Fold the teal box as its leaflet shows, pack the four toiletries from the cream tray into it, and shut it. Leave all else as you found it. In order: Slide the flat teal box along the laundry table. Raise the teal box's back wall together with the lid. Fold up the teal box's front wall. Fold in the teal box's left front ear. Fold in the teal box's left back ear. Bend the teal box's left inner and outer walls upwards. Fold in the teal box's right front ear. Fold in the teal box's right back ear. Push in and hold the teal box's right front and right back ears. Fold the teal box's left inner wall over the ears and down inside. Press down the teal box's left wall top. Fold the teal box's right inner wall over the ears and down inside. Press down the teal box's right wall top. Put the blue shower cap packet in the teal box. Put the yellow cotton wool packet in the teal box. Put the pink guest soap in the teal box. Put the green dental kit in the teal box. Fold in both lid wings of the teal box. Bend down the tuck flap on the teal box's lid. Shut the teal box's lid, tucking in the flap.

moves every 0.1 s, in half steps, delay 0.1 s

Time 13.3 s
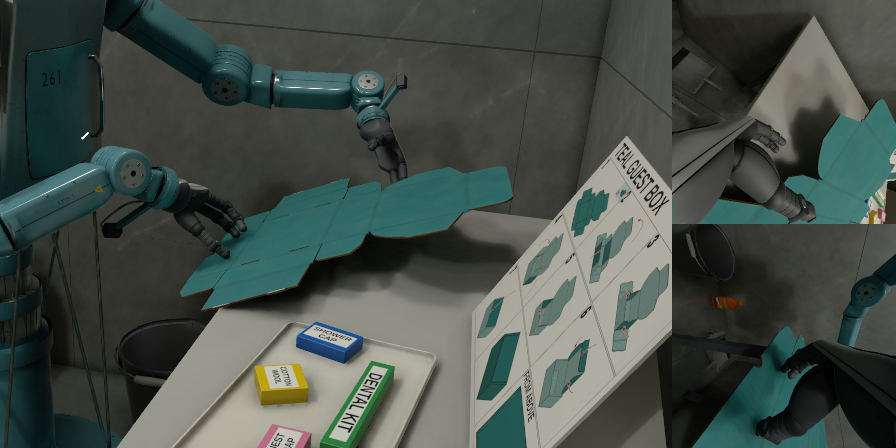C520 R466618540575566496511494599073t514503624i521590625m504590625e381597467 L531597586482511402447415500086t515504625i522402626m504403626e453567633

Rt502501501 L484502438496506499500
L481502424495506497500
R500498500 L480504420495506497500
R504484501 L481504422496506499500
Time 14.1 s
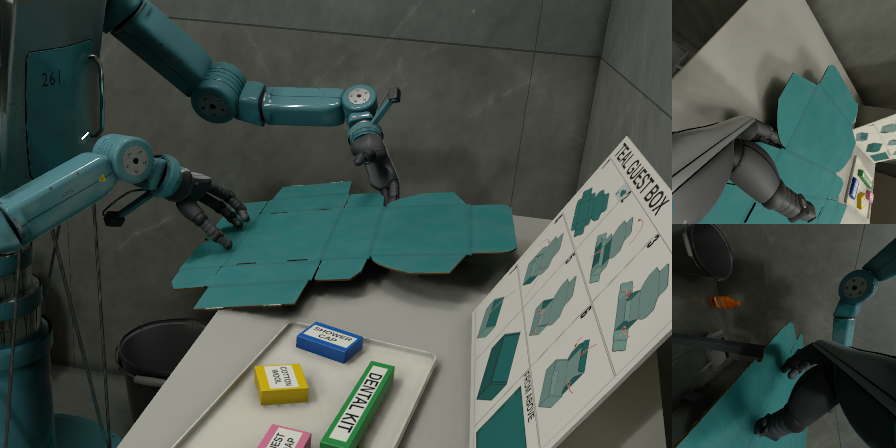C520 R468612540575567496511494599072t517504625i521590625m504590625e384596467 L524598561476506403446416508086t515504625i521402625m504403626e450575624

R563478492t499499500e552494512 Li500501500
R583488490497504499500
R592494487497504499500 Li499501500
R582504488498504501500
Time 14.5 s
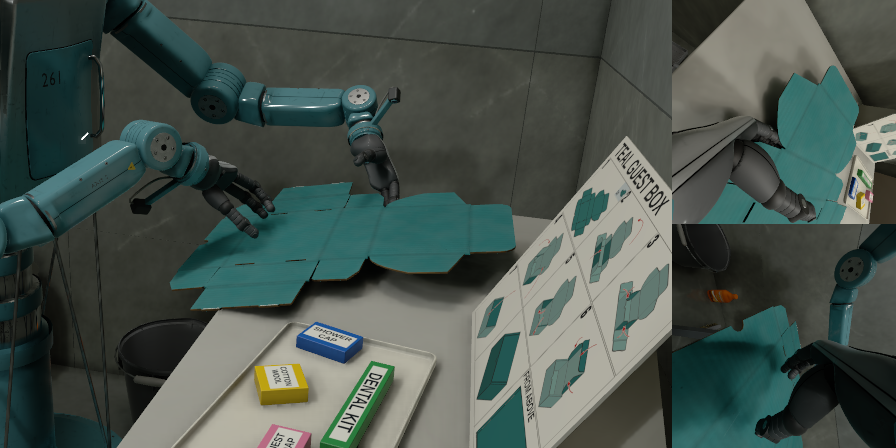C520 R480607538574566494513495599073t516503624i521590625m504590625e395595469 L524598561476506403446416508086t515504625i521403625m504403626e450575624

R563512492498502501500
R536526495
R516536497
R506544498 Li501501500
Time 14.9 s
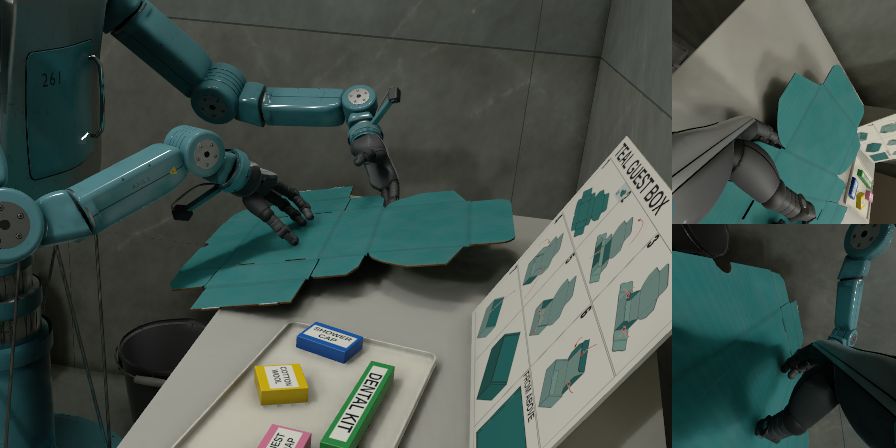C520 R494610536574566492514496599073t515503624i521590625m504590625e404592470 L524598561476506403446416508086t515504625i520402625m504403626e450575624

R503550497
R501544496 Li501505501m501501500
Rt505501500i503501500 Li501505501
Rt507502501 Lm501503500
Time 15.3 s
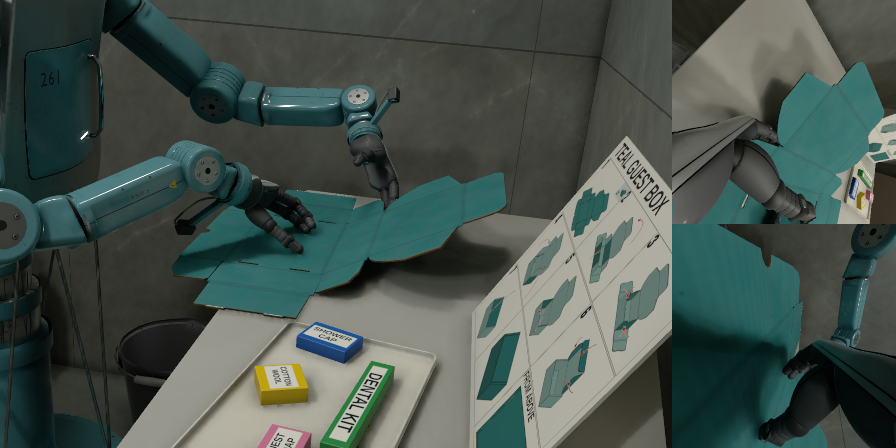C520 R495613537576565493514494599074t510502624i517590625m504590625e403592471 L524598561476507403446416508089t515504625i521400624m503400626e450575624

Rt509502501i506502501 Li501506502
Rt510502501 L499498498499500496500
R501532496t512502501i507502501 L490490495499506484500i501507502m500504500
Rt513502501i508502501 L480482490499510471500i501507501e477516520
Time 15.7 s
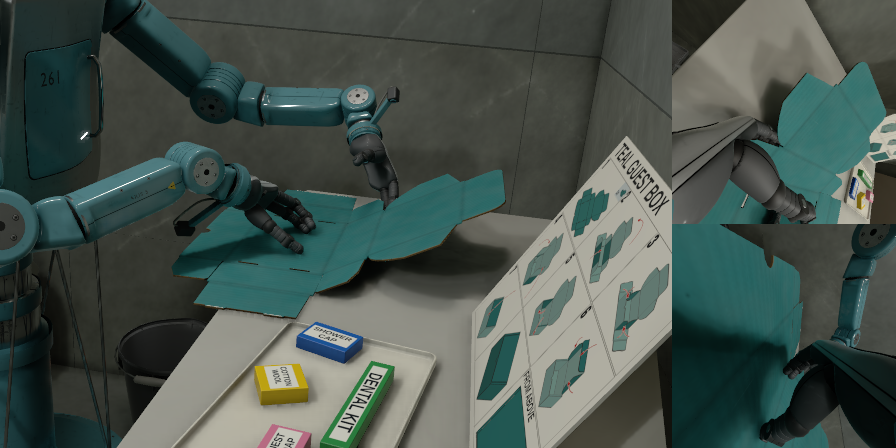C520 R495613537576564493514494599073t509502624i516590625m504591625e403592470 L524598561476507403445417508088t515504625i521400625m504401625e450575624

Rt513502501 L472480486499512465500
Rt514502501i508502501 L467484490498510463500m500503500
Rt514503501i508502501 L465488497498508463500
Rt515503500i509502500 L462490500498506463500
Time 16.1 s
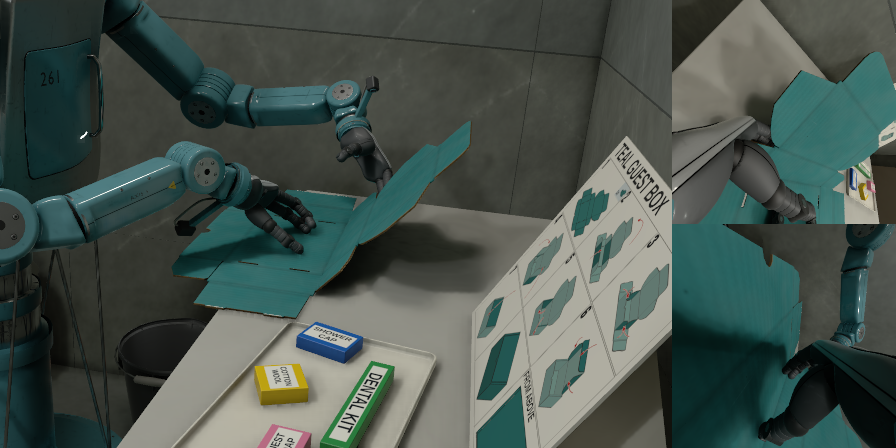C520 R495613537576564493514494599073t511502624i518590625m504591625e403592470 L518594560472513405428432512086t515504625i522404626m504403625e444579628

Ri509502500 L460494500498506461500
Rt515503500i510502500 L459498503498506461500i500502501
Rt515504500i510502500 L457502504496504461500
Rt515504501 L458506505496502461500i499501500
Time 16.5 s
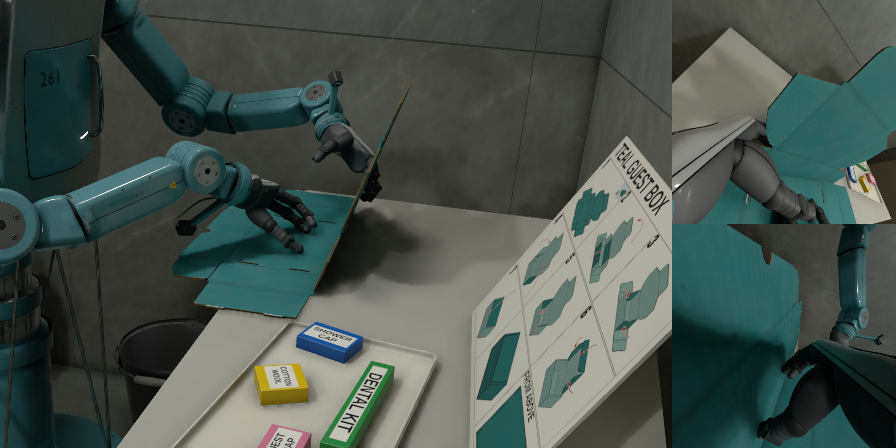C520 R495613536577564493514494599074t513502624i520590625m504591625e403592470 L510593560473520406412454515085t515504625i522405626m504402625e433585633

Rt515504501 L458512505498502461500i499500500
Rt515504501i509502500 L458516505498502463500
L460522507498502463500i500499500
Rt515504500 L462526506498502461500i500499499m501504500
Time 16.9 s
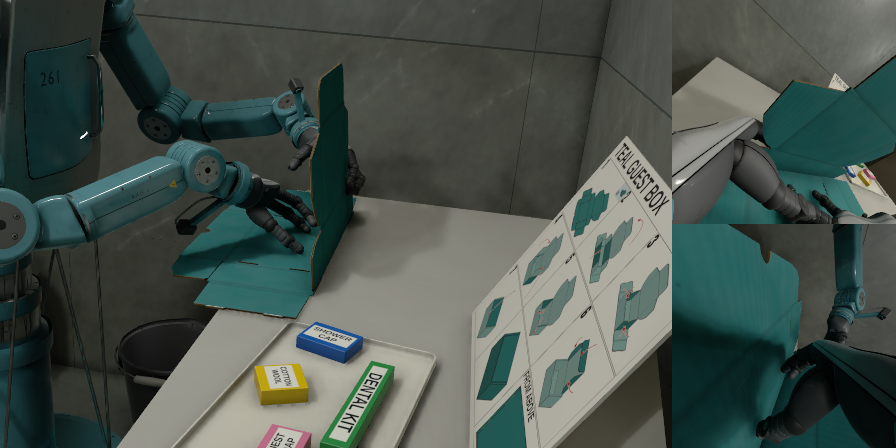C520 R495612536577564493514494599073t514502624i521591625m504591625e403592471 L501594562479525405403481517086t515504625i521405626m504401625e421591635

Rt515504500 L462530506498502461500i500498499
L466530505499502465500m500505500
L478522503499500479500
Rt516504500 L494510502m500506501
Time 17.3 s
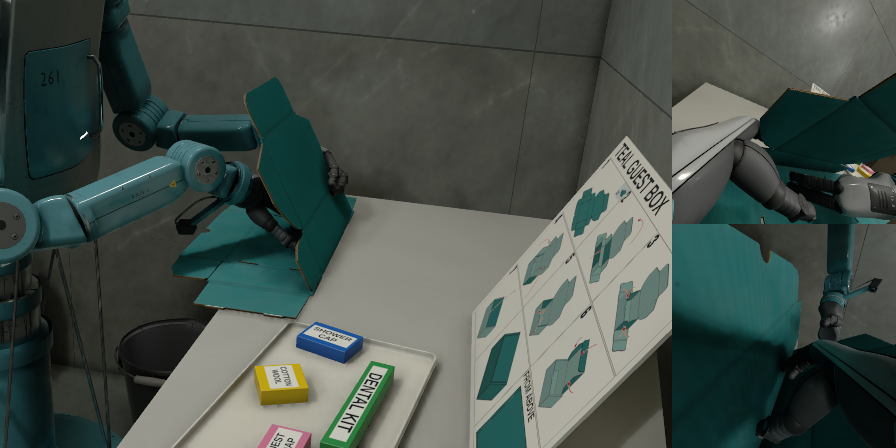C520 R495612536577564493514494599073t514503624i521591625m504591625e403592471 L495599563485528405402506518087t515504625i521404625m505400625e409595634

L512496498501500515500m500506501
L526486496501502529500m500506501
L536482495503500535500
L539482496504500537500
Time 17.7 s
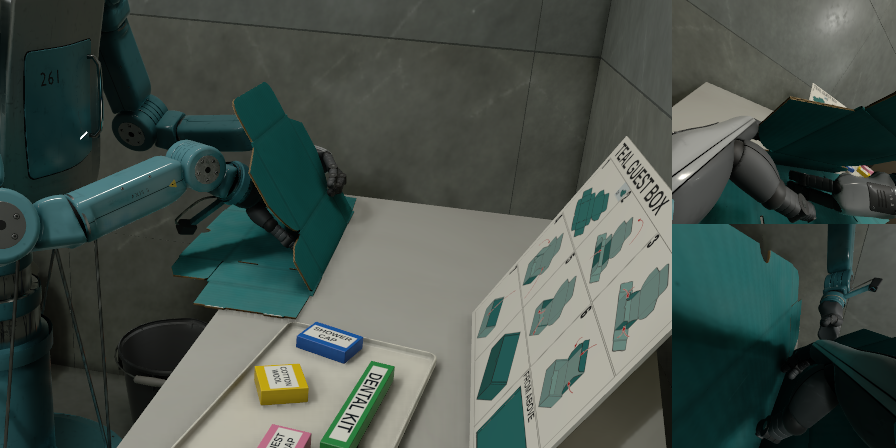C520 R495612536577564493514494599073t515503624i522591625m504591625e403592471 L495598563484527405402503518085t515504625i521403625m505404625e411594635

Ri508501501 L539484496502500537500
L539486496501498535500m499501500
Ri507501501 L540492493503498535500m499500500
Ri507502500 L542494495503498535500
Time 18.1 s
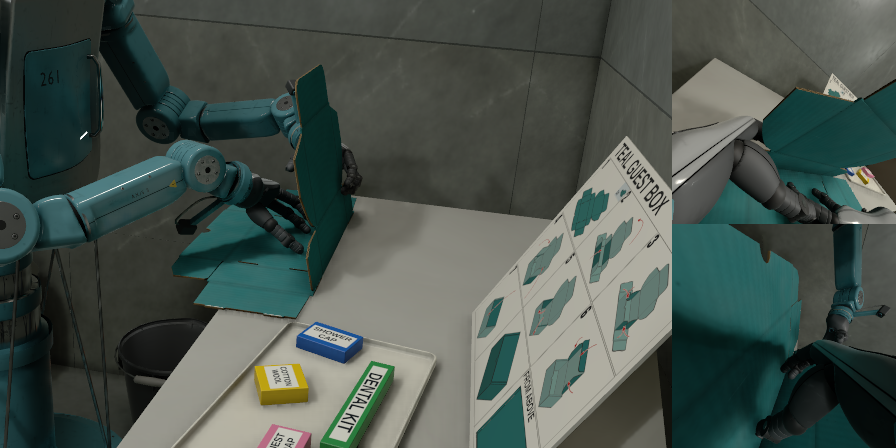C520 R495612536577564493514494599073t515503624i522591626m504591625e403592470 L502594561477524406404477517085t515504625i521403625m505405626e423590636

L542496495503498535500m499499500
L541500495501498535500
Rt516504500 L541504495501498535500m500499499
L541506495503498535500
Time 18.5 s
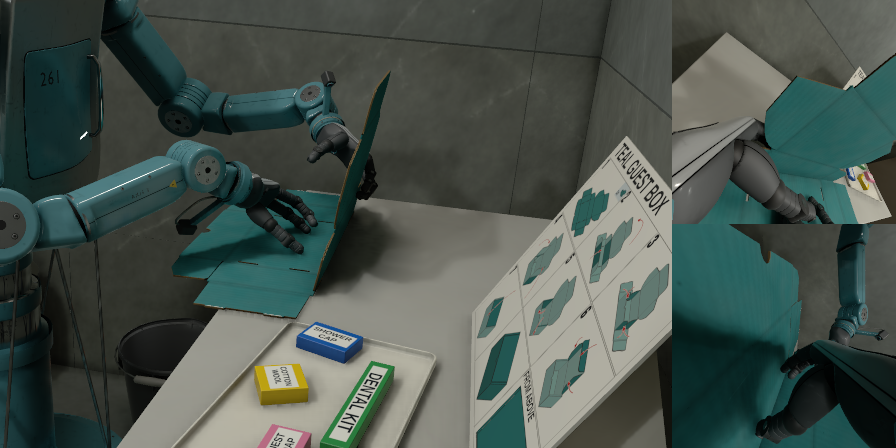C520 R495612536577564493514494599073t515503624i521591626m504591625e403592470 L510593560473519406413453516085t515504625i521403625m504404626e434585633

L541508495503496535500
Rt517505500 L537510496502496533500m500499500
L525508498501498521500
hold
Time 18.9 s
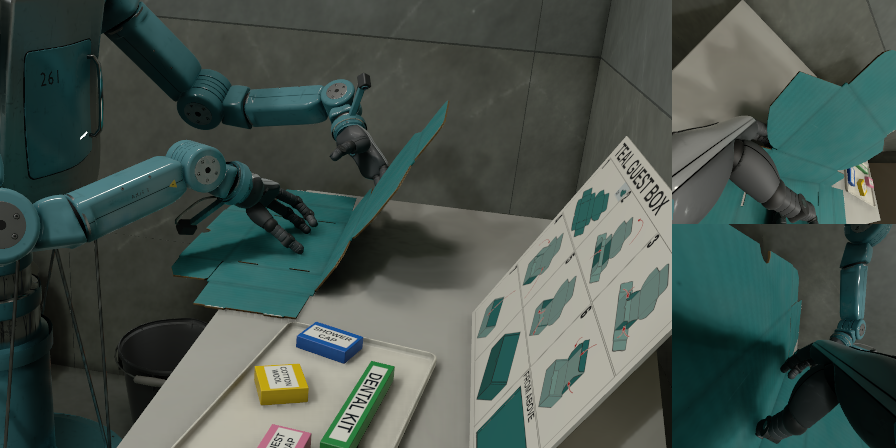C520 R495612536577564493514494599073t515503624i521591626m504591625e403592470 L518594559471513405428432513086t515504625i521403625m504403625e444579628

Ri507502499 L504504499
Rt517505499
hold
hold
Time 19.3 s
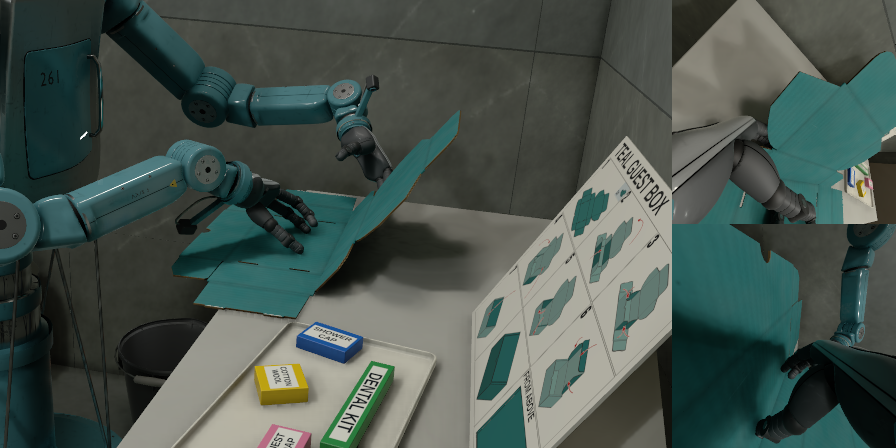C520 R496612536577564493514495599073t515503624i522591625m504591625e403592471 L519594559471512405430430513086t515504625i521403625m504403625e445578628

Ri506501501 L504504501
Rt517505500 L506506500
hold
hold
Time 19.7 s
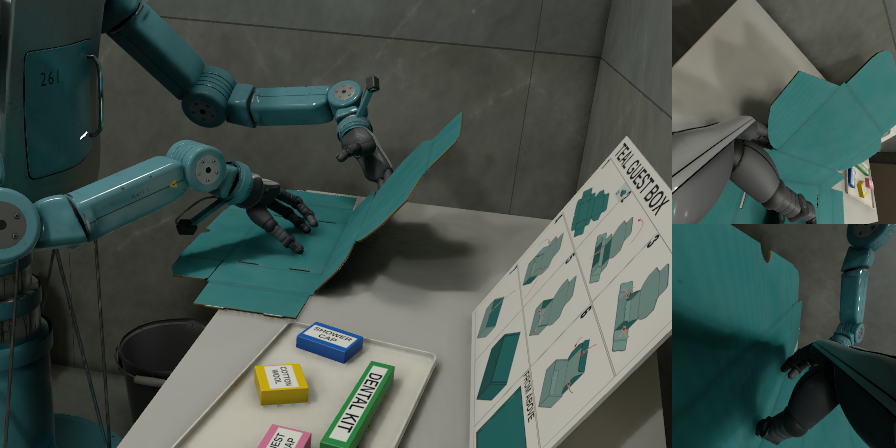C520 R496612536577564493514494599073t515503624i521591625m504591625e403592470 L519594559471512405430430513086t515504625i521403625m504403625e446578627

hold
R493524498 L514508544499496490500t500499500m500501500
R495510497496502512500 L526514586495494478500t500498500i500501500
R496500499499502515500t516504500i506500500 L529516606495496472500t500496501i500504501m500502501
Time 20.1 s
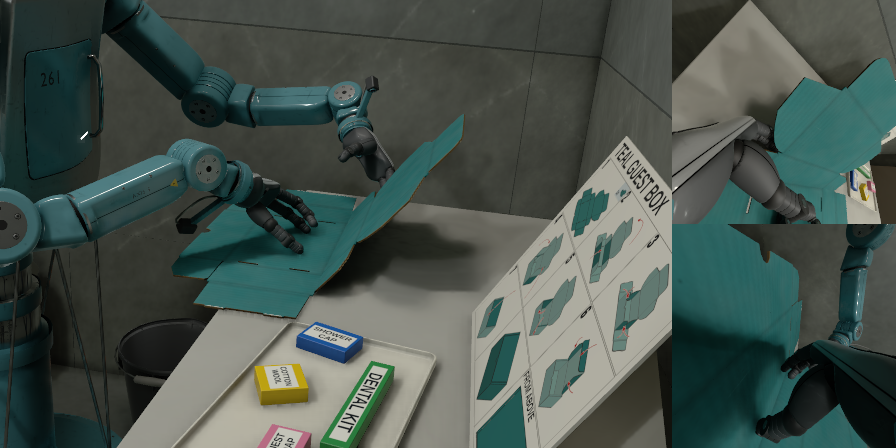C520 R496612536576565492514495599073t517504624i522592625m504591625e404592470 L521595565473513405426434512085t515503625i521403625m504403625e445578628

R496494499500502519500t513503500i504499500 L522514600495496472500t500492501i500507501m500504500
R499494498502502527500i502498500 L508512584494494470500t500499500i500502500m500501500
R503496497504504532500t506501500i497498500 L491512564494494468500t500495500i500504500m500502500
R503500497505504536500t504499500i495499500 L472510543493494466500t500504499i500498499
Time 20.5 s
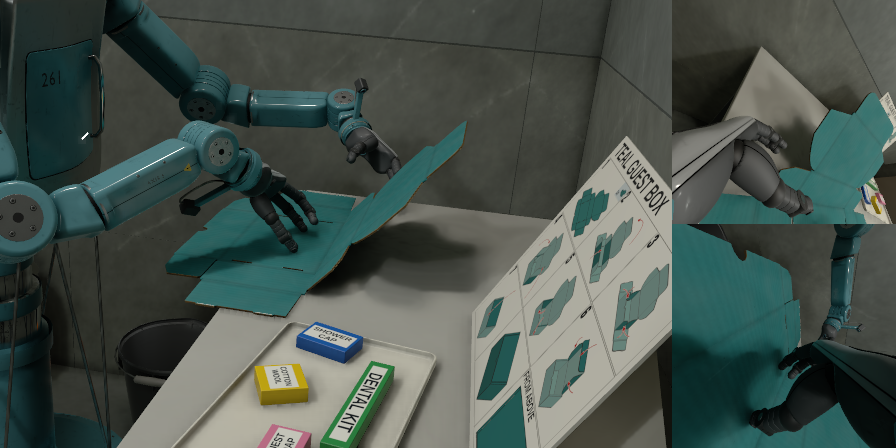C520 R495610536565575492516497599070t526507624i527591625m504591625e409590471 L525598584479514403413452512077t515498625i521408626m504406625e442578635

R505500496506502538500t499498500i495500500e547468497 L456508527493494465500t500496500i500503500m500504500
R507500496504502539500t497497500i497500500 L447508517493494465500t500502499i500499500m500501500
R508500493504504537500t495497500 L444510514493494465500t500497500i500503500m500501500
R507498496505504536500t491498500 L444510514492494463500t500492500i500507500m500503500
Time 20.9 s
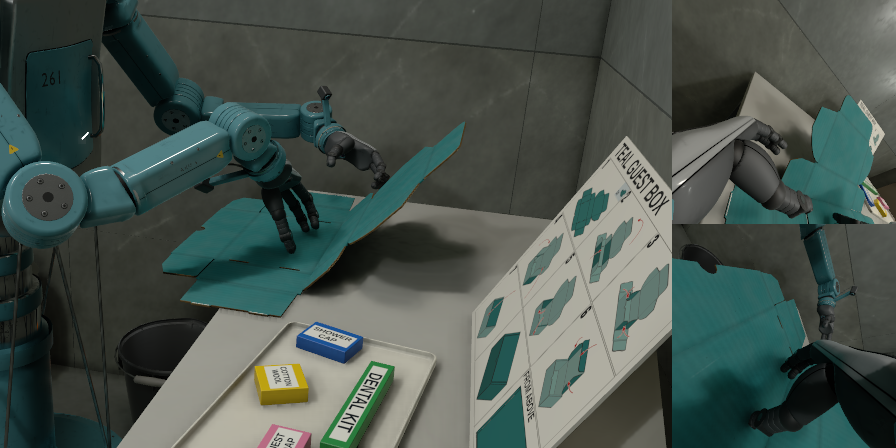C520 R496611535542590493518499598071t525505625i522591625m504591625e418583471 L516599590487514402403477509074t515497625i521409626m504408625e428586638

R507498496506502536500t492498500 L444508514492494463500t500499500i500501500m500501500
R509500495504502537500t494499500 L444508514493494465500t500494500i500503500m500504500
R507500496504502537500 L446510514493494465500t500502500i500498500m500501500
R505504496504502530500 L445510512492494463500m500501500
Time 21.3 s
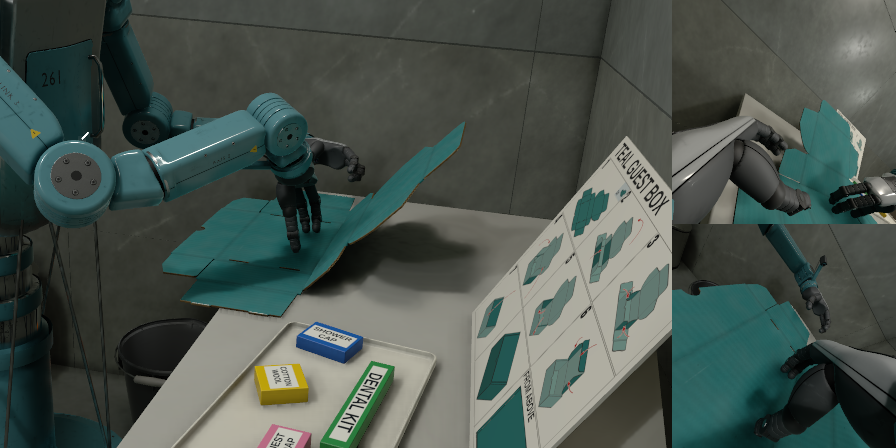C520 R496611534520598495520501598073t517503625i521591625m504591625e426578475 L505601593495511401400501506067t515493625i521412626m504410625e413593635

R506510498504502524500t499500500 L446508509492494463500t500501500i501500500
R504518499501502516500 L448508509492496463500t500501500m500501500
R502524499501502508500 L450508508492496463500t500500499m500502500
R501534497 L449508506493494465500t500498500i500502500e468508485
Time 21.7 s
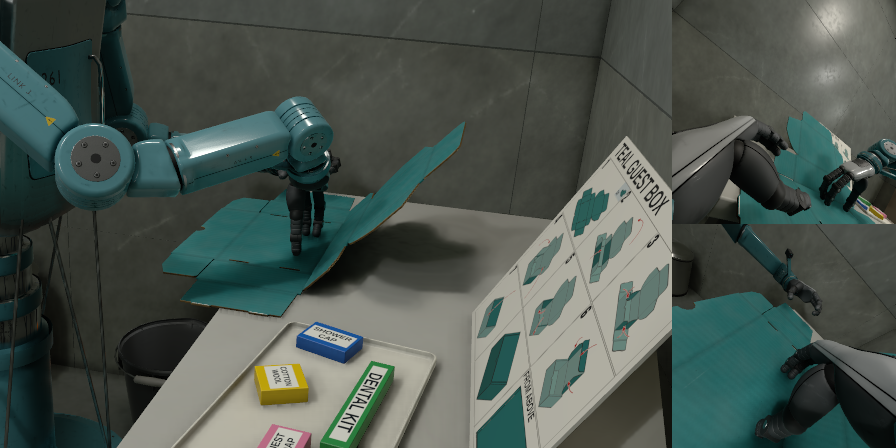C520 R497612534501600498521502598073t515503625i521591625m504590625e431573479 L494602595502507400404528500067t515494625i521413626m504411625e402597628

R499544496m500501501 L451510505493494465500t500491500i499506500m500504500e468504500
R499544496 L454510507494494464500t500498500i499501500m500501500e479504494
Ri499502500m499503501 L456510508494494462500t500492500i500505500m500503500e487506481
Ri499503500 L456510506492494463500t500502500i500499500m500501500
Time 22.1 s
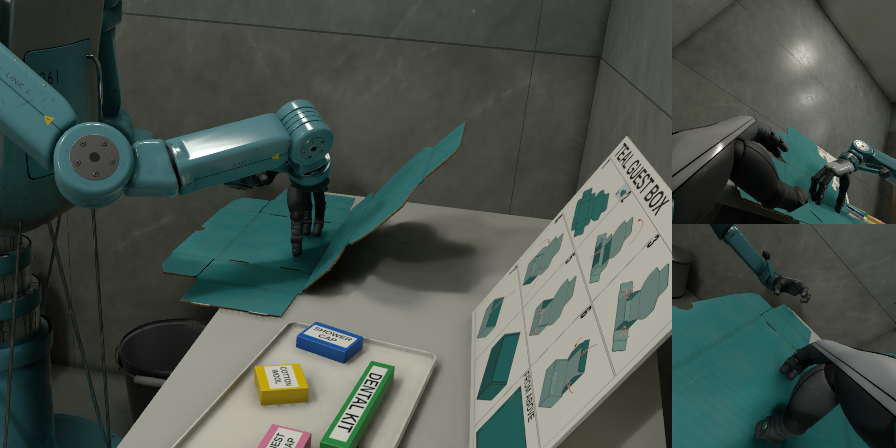C520 R497612534501600500521499598072t516501624i522588625m505588625e432573480 L482603597508500400417555493059t515489625i521416626m504414625e396599625

Rt499502500i498504500m499504501 L457512504493496465500t500501500i500501500m500502500
Rt499503500m499505501 L460516500494496468500
Ri498505500 L467524496494496470500
Rm499506501 L481536479495498478500m500501500
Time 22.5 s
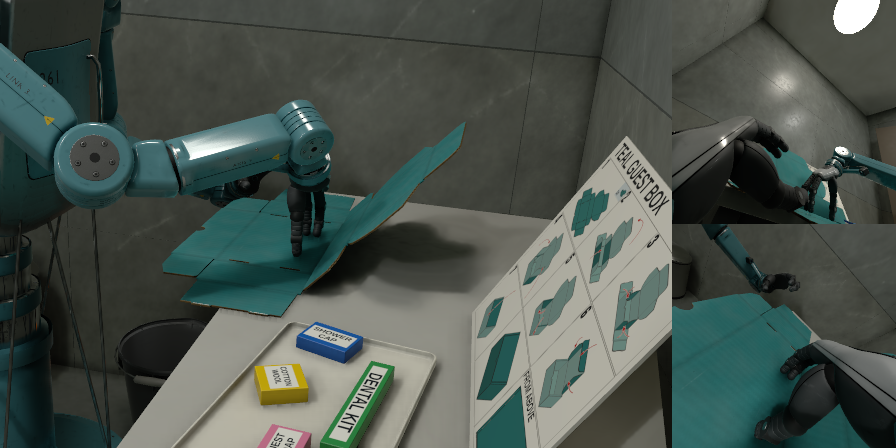C520 R497612534501600500521499598072t515501624i522589625m504588625e432573480 L472606597511492401434574486058t515489625i521417626m504416625e395600621

Rt499504500i498505500 L491544459498498488500
Rm499506501 L495538434
Ri498506500m500507501 L497526413499500498500
Rm500507502 L499512399e488502451
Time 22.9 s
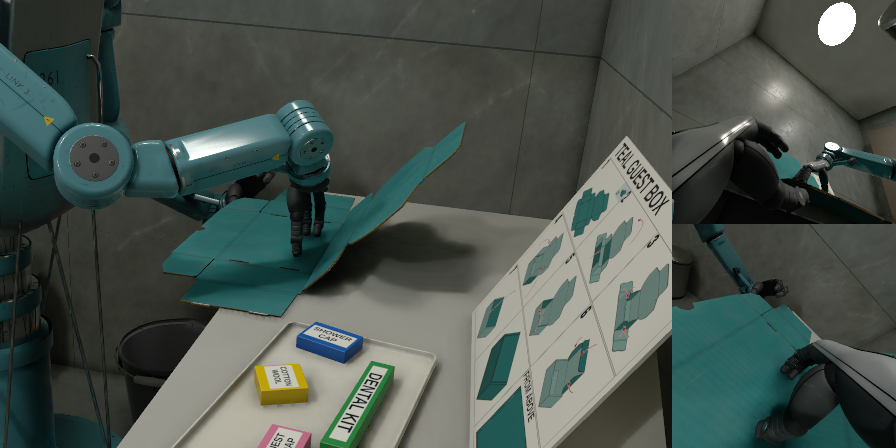C520 R497612534501600501521499598073t515502624i521589625m504589625e432573479 L469612589512489401441579484058t515490625i521417626m504417626e397600615

L497504402e480502464
R504504501500500500500t499505501i498504500m500505502 L504502513e502500506
Rt499506501m499505502
Ri500498500 L507502534500500500500
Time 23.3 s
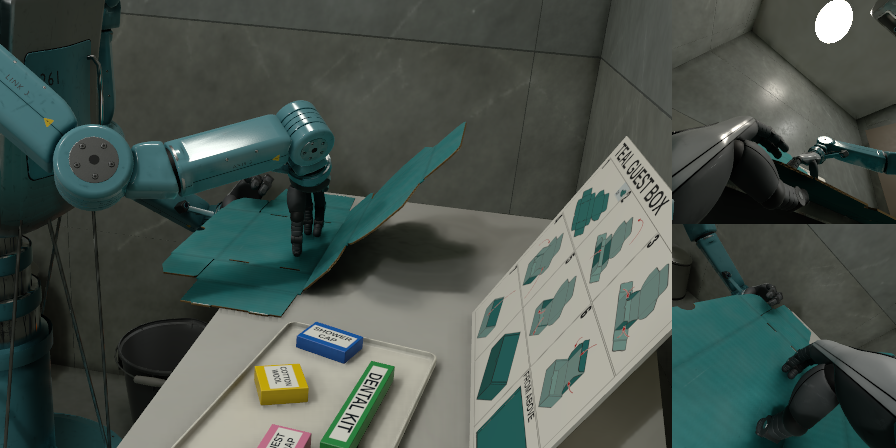C520 R497612534501600502521498598074t515505624i520594625m504593626e432573479 L469614580512489401441579484058t515490625i521417626m504417626e396601609

Rt500503500i501496500m499500500
Rt500501500m500499500 L500500500
R500508500498500501500i501499500m501502499 L499500498
R497524497494500502500t501506500i501495500m501498499 L496498470e488500489
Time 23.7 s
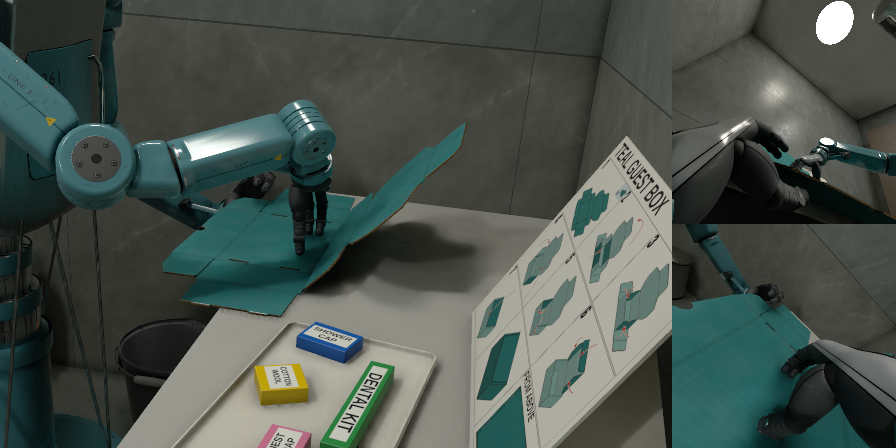C520 R497612534501600501521499598071t514506625i520590625m503594626e432573479 L469614580512489401442579484058t515490625i521417626m504417626e397601610

R494540494492502502500t501509500i500493500m501497499 L492498437501500502500e477500488
R493544492493502504500t501506500i500496500 L495498447e481500494
Rt501504500i500497500 L499502477
Rt501502501i500498501m500497501
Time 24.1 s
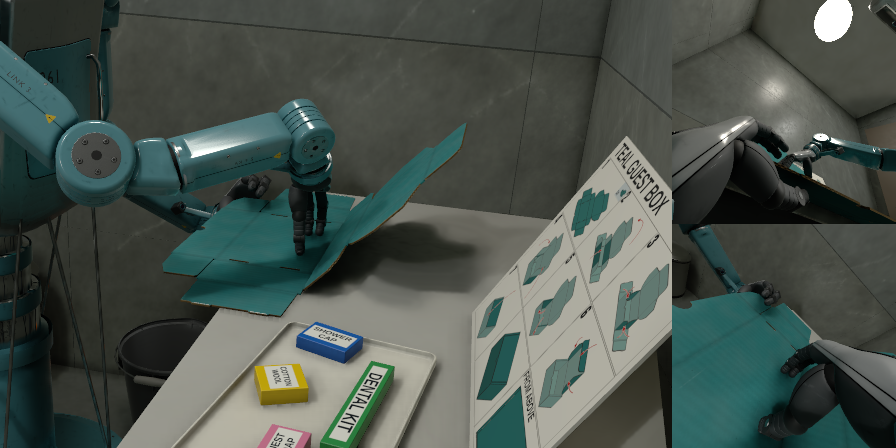C520 R497612534501600500522500598070t514507624i521589625m504594625e432572480 L468613571512489401441579484058t515490625i521417626m504417626e394600608

Rt501501501i500499501
Rt501500501i500500501m500498501 L503500501501502502500
Rt501499500i500501500 L503488503504504513500
L502476506509508527500
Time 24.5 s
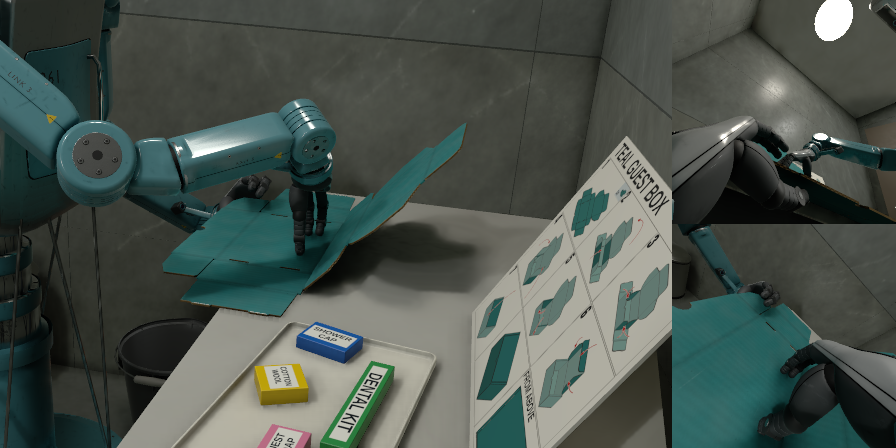C520 R497612534501600500521500598070t514506625i521588625m504594625e432572480 L468613571512489401441579484058t515490625i521417626m504417626e394601608

L504468505511508532500e449494536
Rt501499500 L511468503511508532500e458492552
L517468501509506535500t502498500e470490562
L522468497509504535500t503500500e482488567
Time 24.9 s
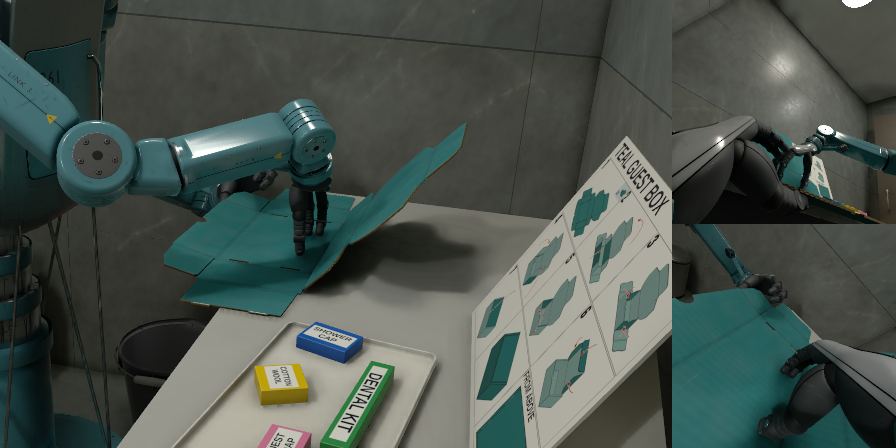C520 R497612535501600500521500598070t514506624i521588625m504594625e432572480 L469607572507500400423563495062t512494624i521417626m504417626e384599615

Rt501498500i500502500 L528468495509504535500t504491500i500504499m500503499e496486564
L532472494509506535500t505480499i500511499m500506499
L534478493509506535500t506467496i500517497m500509498
L537484492509504535500t506463494i500519497m500510498
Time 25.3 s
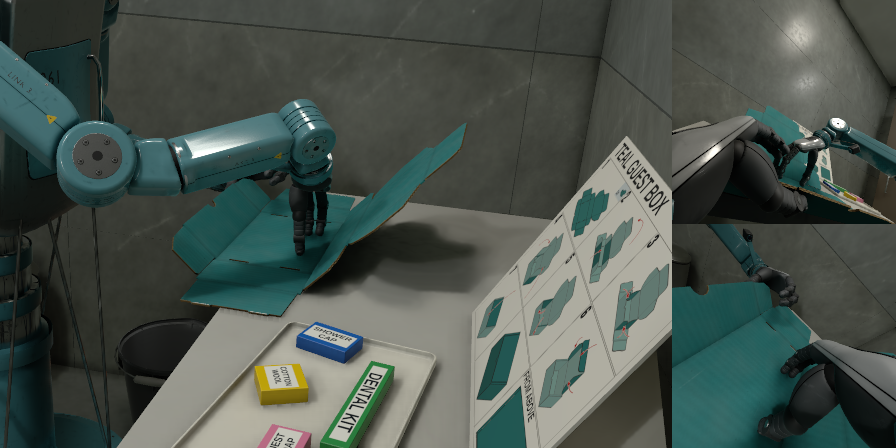C520 R497612534501600500521500598071t514506624i521588625m504594625e432572480 L473602570502507400411545501058t511493624i521422625m504420625e383597628

L542488493509504535500t503499500i500494501m500498501
L544492492509506535500t502509502i500489503m500497502
L546500491510506537500t502514502i500488502
L545506489512504536500i500498500m500501500
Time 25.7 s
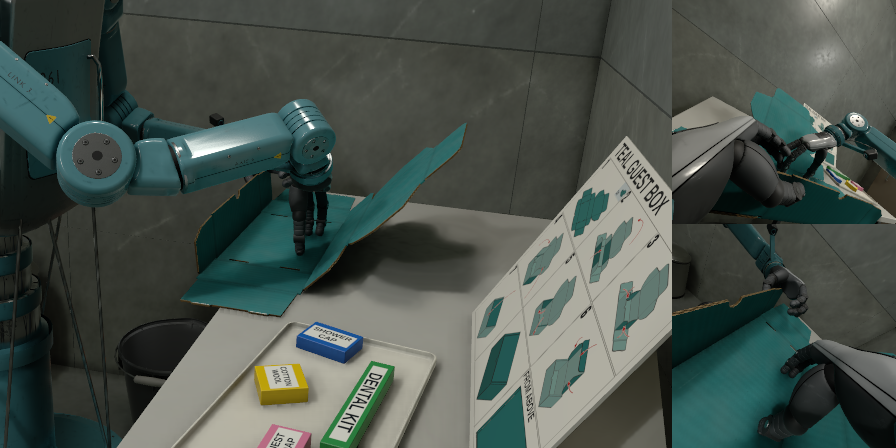C520 R497612535501600500521500598071t514506624i521588625m504594625e432572480 L480599568494514401402518509047t515485625i521424626m504423625e392593642

L543512490512504532500t501498500
L545516489514506529500t501497500i500502500m500502500e584456544
L549524488518506524500t500488499i500504500m500502500
L551528490520506517500t501474496i500512498m500506499
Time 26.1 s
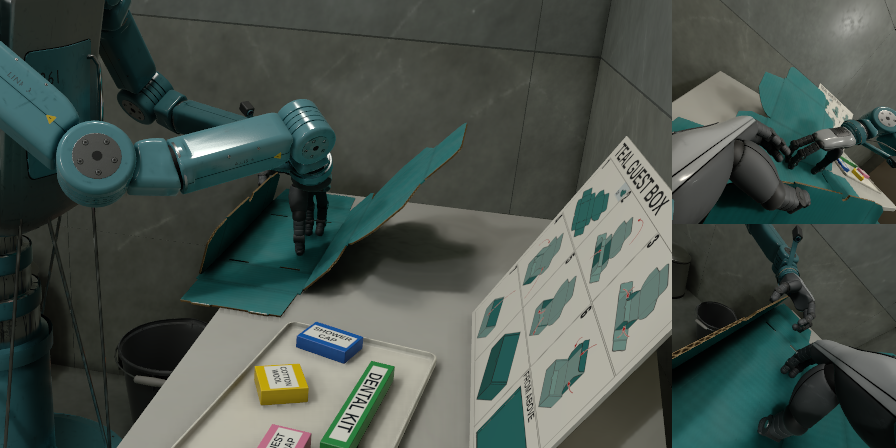C520 R497612535501600500521500598071t514506624i521588625m504594625e432572480 L488602566486521403401495514052t516492625i521425625m504424625e408585653

L537522492515504508500t502460491i499520495m500510497
L518510498t499497500i500495500m500497500
L489496506494496494500
L468486511482492485500t496508502i501488503m500495502
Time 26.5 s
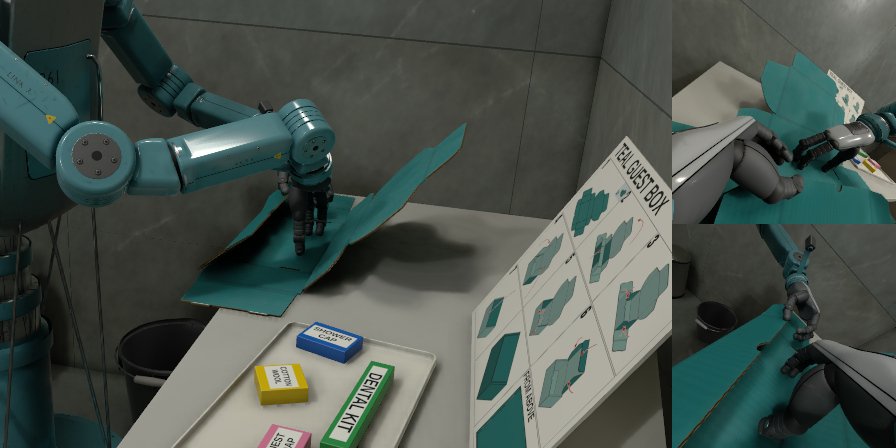C520 R497612534501600500521500598071t514506624i520588625m503594625e432572480 L493604565482528405402489515031t518477624i520433624m504428624e419580654

L455484511481492479500t496508501i500494501m500496501
L458486512483492474500t496505500m500498500
L461492511486494471500t497505499i500496500m500496500
L464498512489494468500t498501499i500498500m500499500
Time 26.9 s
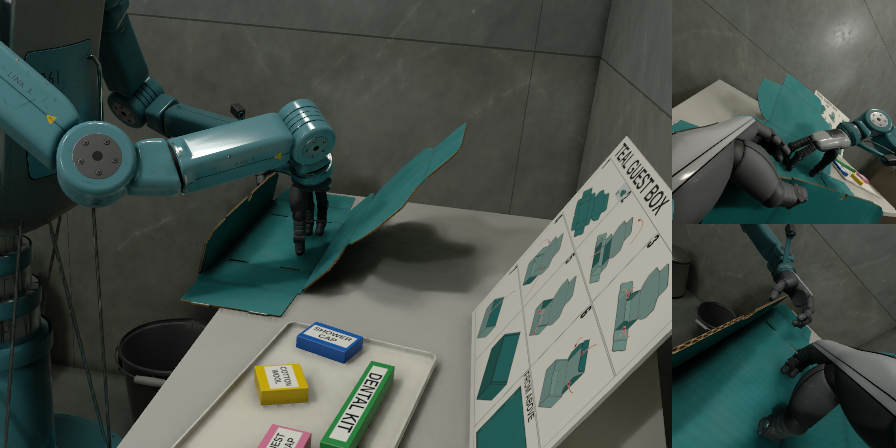C520 R497612534501600500521500598071t514506624i521588625m504594625e432572480 L484600567491517402401507510049t514487625i521423625m504423625e404587651

L468502511491494467500t499502499i500497500m500497500
L469506508491494467500t500502500i500497500m500497500
L469510508489496468500t501501500i500496500m500497500
L469512508490496470500t502499500m500498500
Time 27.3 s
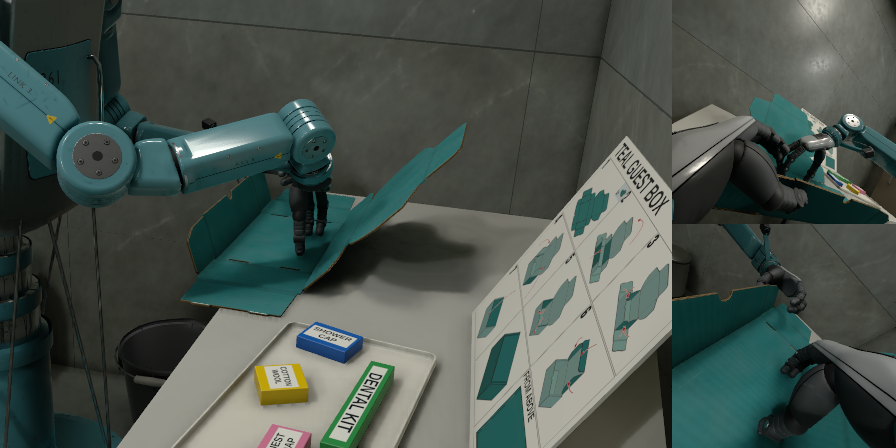C520 R497612535501600500521500598071t514506624i521588625m504594625e432572480 L478600569498513401404528505054t513490624i521420625m504420625e389594639

L481510506494496481500i500499500
L494506502498498492500
hold
hold
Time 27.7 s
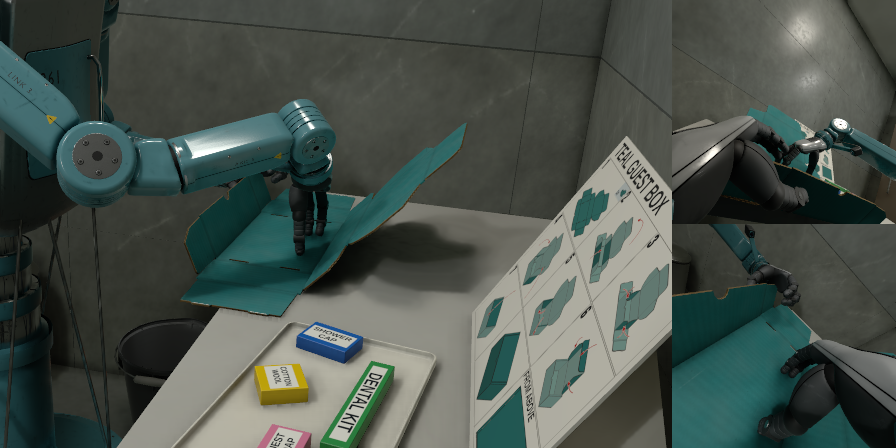C520 R497612534501600500521500598071t514506624i521588625m504594625e432572480 L473601571503508400410543501056t515489624i521418625m504418625e383596630

L509504508515502501500t500498500i500501500m500501500
L511508515530504503500t500495500i500503500
L513510521537504505500t500497500i500502500m500502500
L511512520537504505500t500494500i500504500m500502500e526464580
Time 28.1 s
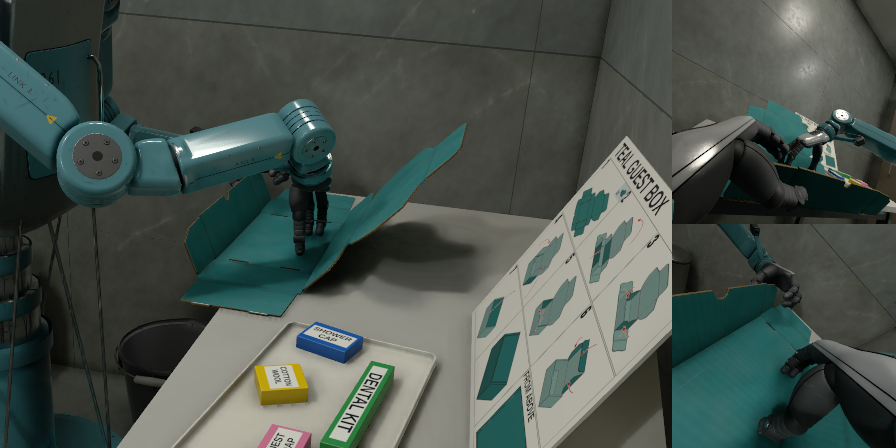C520 R497612534501600500521500598071t514506624i521588625m504594625e432572480 L474602572501518402409542507053t515487624i521419625m504419625e384595636

L510512518537504505500t501487499i500509499m500505499
L512512517537506505500t500500501i500501500m500501500
L512512517537506503500t500496500i500504500m500503500
L514510517537504503500t499503500i500499500
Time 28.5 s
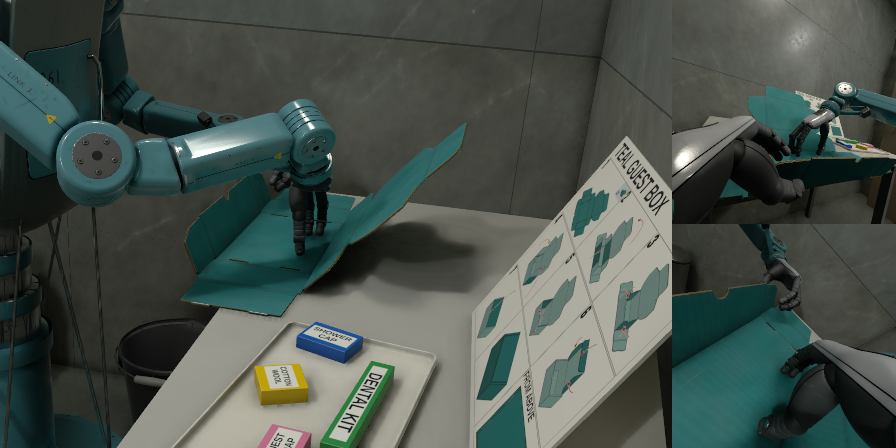C520 R497612534501600500521500598071t514506624i521588625m504594625e432572480 L475605577497544410409535521039t516478624i521426625m504422625e390586652

L516508516535504503500t500501500m500503500
L523504513531504505500
L535498505527504504500
L549490495521502506500
